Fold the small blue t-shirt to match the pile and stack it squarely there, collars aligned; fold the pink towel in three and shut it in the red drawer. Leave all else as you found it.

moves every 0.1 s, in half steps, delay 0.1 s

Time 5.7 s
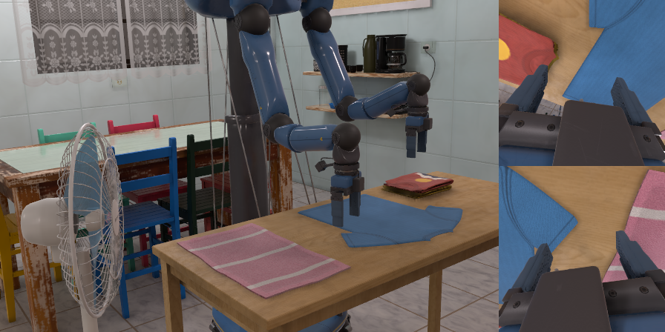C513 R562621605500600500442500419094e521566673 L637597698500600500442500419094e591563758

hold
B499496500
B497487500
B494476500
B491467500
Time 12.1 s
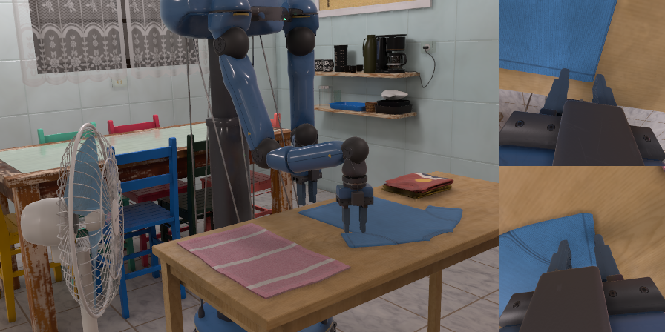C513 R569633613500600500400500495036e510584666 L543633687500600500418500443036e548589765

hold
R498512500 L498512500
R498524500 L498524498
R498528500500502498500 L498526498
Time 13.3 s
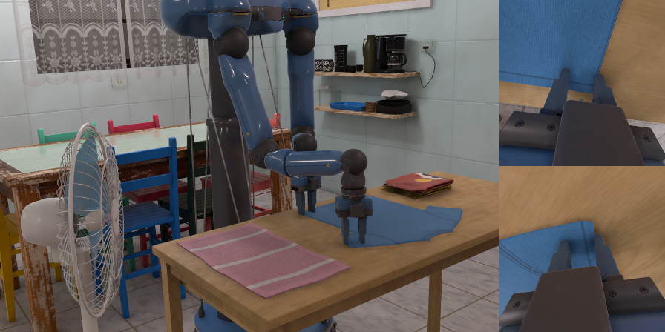C513 R568641613500600500400500496036e509584667 L542641686500600500418500443037e548589765

R500504500 L500504500500500500509
hold
L500504500500500500500
L500504500500500500490
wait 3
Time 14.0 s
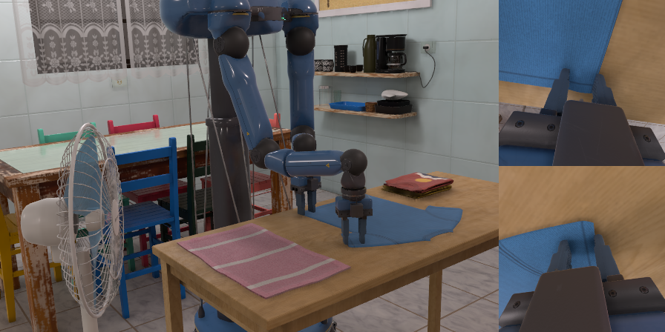C513 R568641613500600500400500496036e509584667 L542641686500600500418500443036e548589765

hold
L500504500500500500509
hold
R500504500502500500494 L500504500500500502505
hold
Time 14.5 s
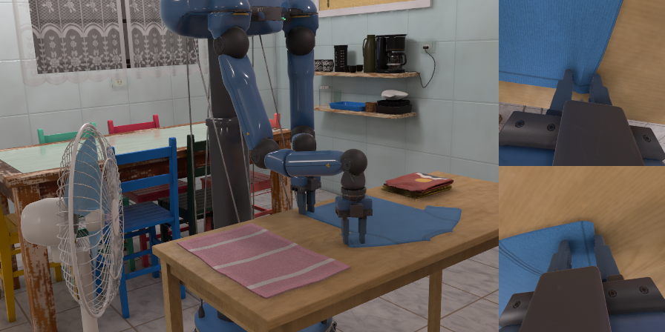C513 R568641613500600500400500496036e509584667 L542641686501600500418500443035e548589765

R500506500500500500490 L500506502500500500490
R502506500 L502506502500500500490
R504506502500500500497 L504506502500500500492
L504506504
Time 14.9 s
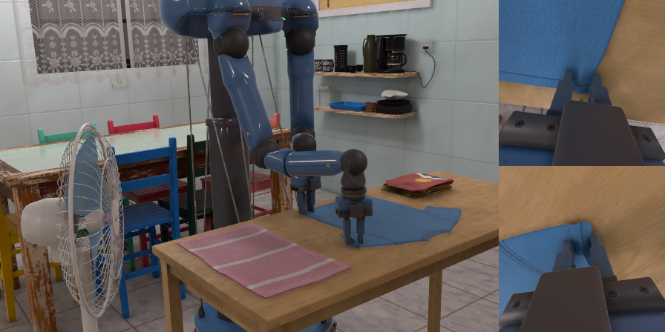C513 R569641613500600500400500496024e509584667 L542641686500600500418500443025e548589765

R504506500500500500495 L504506504500500500492
R506506499 L506506503
R506506501502500500496 L506506503500500502497
R506506501 L506506503
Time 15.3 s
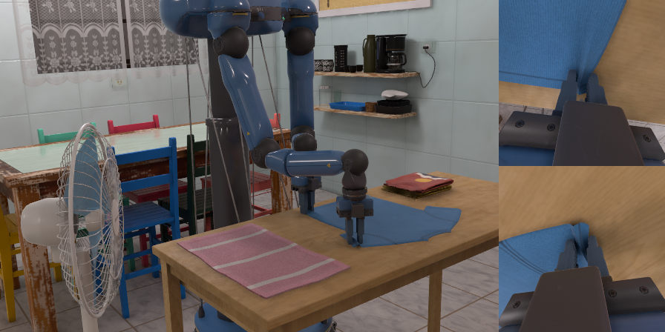C513 R569641613500600500400500496016e510584667 L543641687500600500418500443015e548590766

R506506499500500500495 L504506504500500500496
R508506499 L505506506
R508506501500500500496 L505506506500500500495
R506506501 L507506505
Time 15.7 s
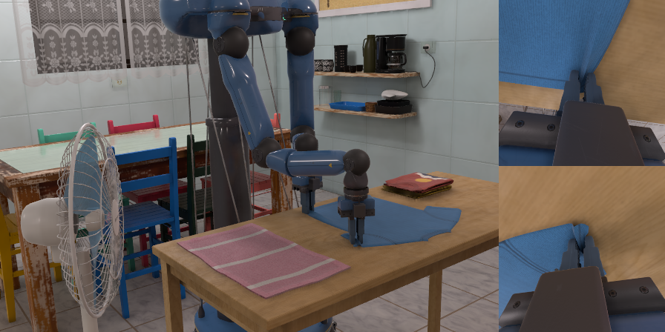C513 R571641613500600500400500496006e511584666 L544641687500600499418500443005e548590767

R506506501 L506506503
R506506501 L507506505
R508506501 L507506505
L507506505
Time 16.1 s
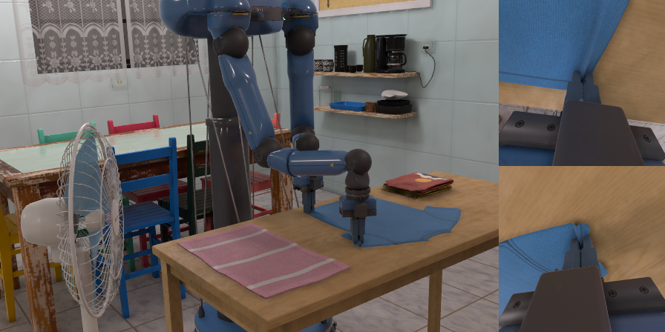C513 R571641613500600500400500496006e511583666 L545641688500600499418500443005e548590768

R506506499
L504506504
hold
hold
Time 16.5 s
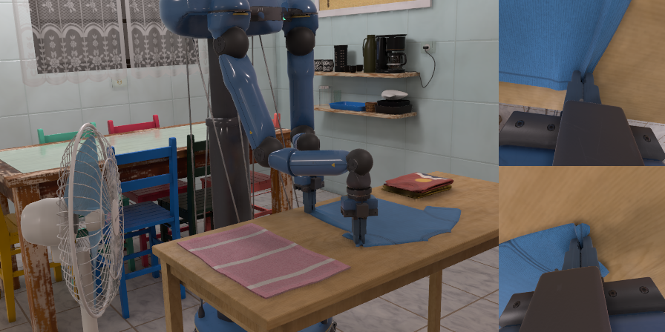C513 R572641613500600500400500496006e512583666 L545641688500600499418500443005e548590768

R502492502500494502500 L502500502500500502500
R504476502500488504500 L502492502498500504500
R508464503500486504500 L504488502495500507500
R509460505498486504500 L504484504495500509500
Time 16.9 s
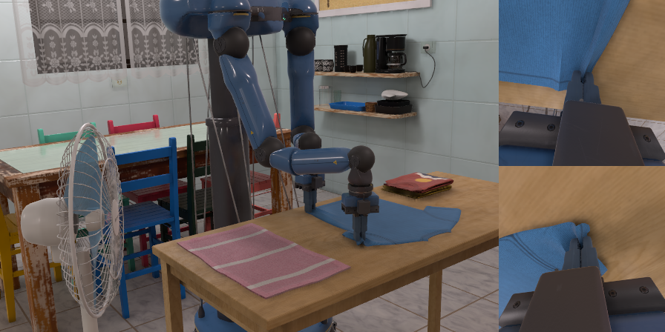C513 R573636614497600500401498488006e513583665 L546639688496600497418495443005e548590769

R511458509498484504500 L503484506495500509500
R515458512499480506500 L505484506493500509500
R524458517499478506500 L507482505491500511500
R530456521499478506500 L511482507491500511500
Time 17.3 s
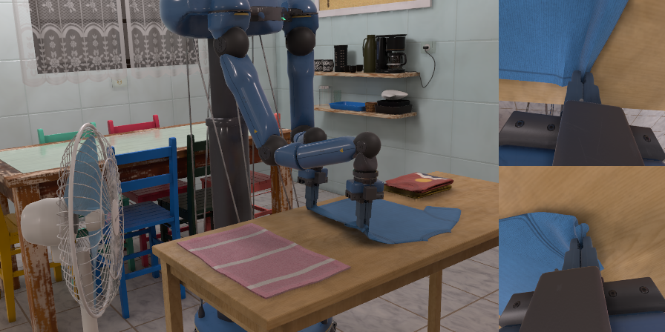C513 R577626617494600498404493473006e517581665 L547635690488599491419486443005e549590773

R537458526499478508500 L513484509493500511500
R542460532499476508500 L513484509493500513500
R548464535497476506500 L515484510491500513500
R555470538497474506500 L517486512489500513500
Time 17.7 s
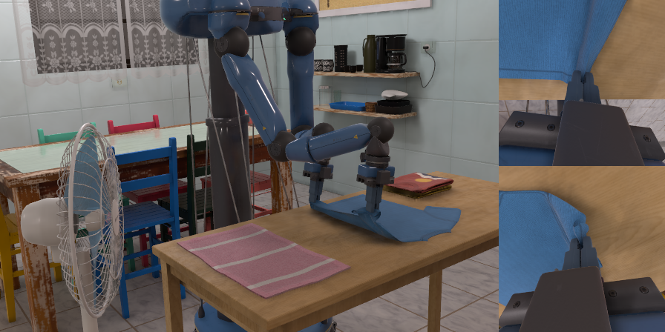C513 R587618624489599494411487456006e525578665 L550632692479597485421474445005e548590777

R559480542497474508500 L520490514489500513500
R561486544497474506500 L520492516491500513500
R563494543495472507500 L520494514491500513500
R563504543495472507500 L520498514491500513500
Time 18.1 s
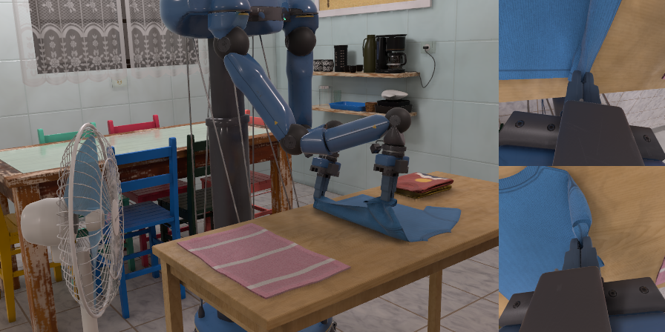C513 R599616632485598489421481441006e535573668 L554630695471593479423464447005e547590781

R559512542495474507500 L520502514491500513500
R557520540494474505500 L520506514491500513500
R550526537494476505500 L515508512491500513500
R544532531494476505500 L513510511491500513500
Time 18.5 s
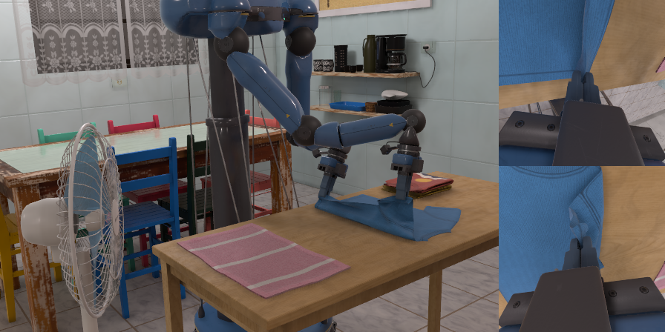C513 R613621642483597481437474427006e544567672 L559632698460587472428451450005e544590784

R539536526494476503500 L513512509491500511500
R533538523496478502500 L511512507491500511500
R524540517496480502500 L509512505493500511500
R520540514494480503500 L507514505493500509500
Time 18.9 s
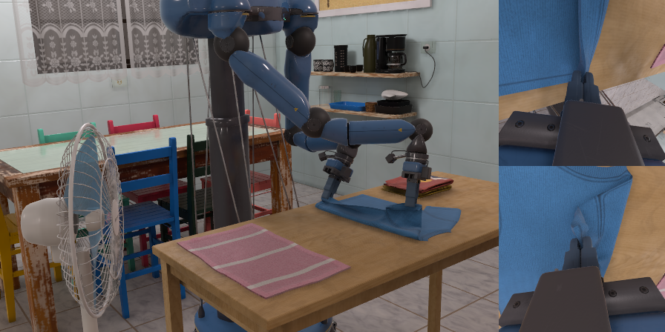C513 R619628646483596475449470419006e551562676 L561634699453582468432443453005e543590784

R515538510494482501500 L504514504493500509500
R509536507496484500500 L502512502495500509500
R504532504496486500500 L500512502497500506500
R502526502498488500500 L500510500496500504500
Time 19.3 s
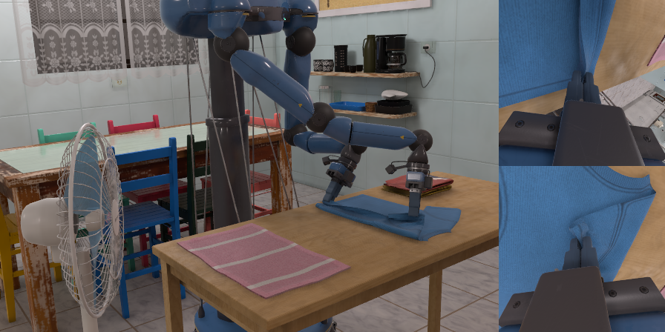C513 R621637648486594469461466414006e554559677 L562637700448578464436437456005e542590784

R502516500498492500500 L500506500496500504500
L500500500498500502500
hold
hold
hold
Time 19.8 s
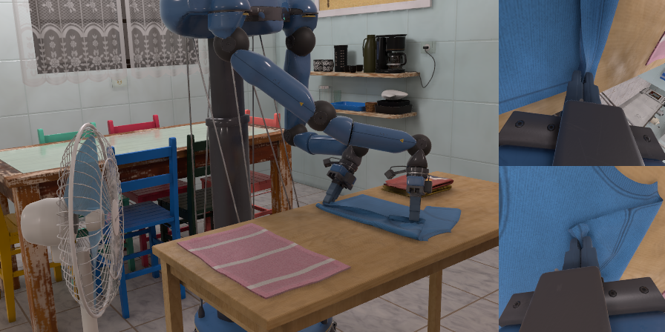C513 R621639648487594468463466414006e554558678 L561638700447576463437436456005e542590783

hold
hold
L498500500
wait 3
R500500504504500500511 L502500502503500494511
R501500506510500497518 L504500504509500489518
R503500506511500495500 L506498503510500485500
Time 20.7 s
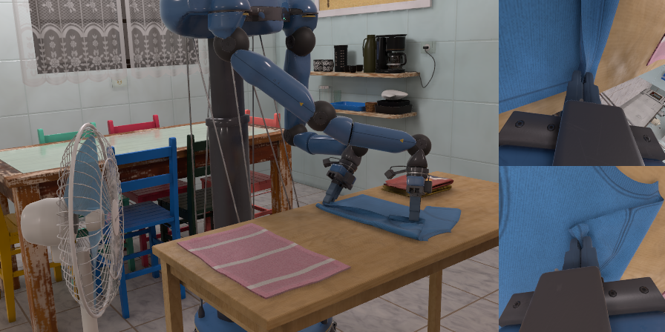C513 R622638648487595470463468413006e554559677 L562638700450579465435438455005e542590784

R503502508513500494524 L509498505512500483519
R503500508515500494500 L509498507514500480500
R503498508515500492510 L509498505514500480505
R503498508511500495500 L506498503512500483500
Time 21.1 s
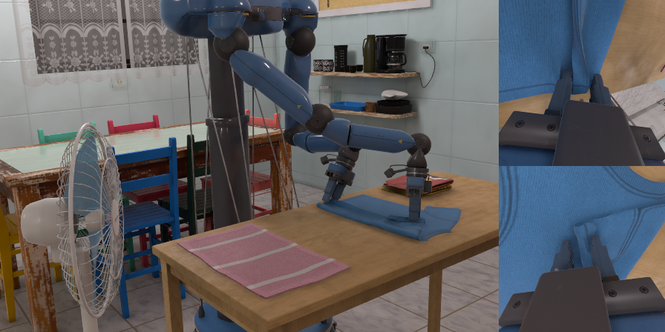C513 R622638650491598481461479410034e551561676 L564637701461588473428452450034e543590784

R503500506510500497500 L506498503509500487500
R502498504 L504498504505500493500
L500500502502500498500
hold
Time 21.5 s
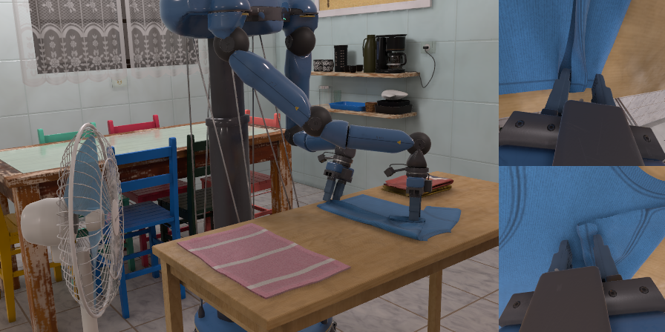C513 R623638651494599486461485409034e550562675 L565637702468592478424461447034e544590784

hold
hold
R502500504506500497500 L504502504509500489500
R503500508511500495500 L509504505517500476500
